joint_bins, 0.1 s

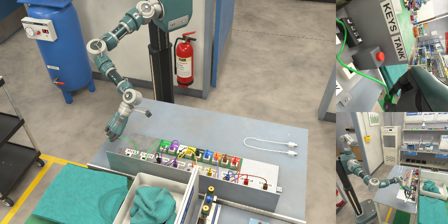R joints 51 73 -67 82 31 -76 54, 480 -606 915, -36 -40 -85, 73 -68 1, 2, tips 16 35 124, 16 58 125, 7 45 64, -10 43 57, -22 42 52. Torso joints 751. Base. Camera 1504 -864 2003, -64 35 -68, 53 85 -5

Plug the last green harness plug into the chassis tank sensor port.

122 135 133 129 144 149 138 0 128 128 128 128 128 128 128 128 128 128 128 128 128 128 128 128 128 128 128
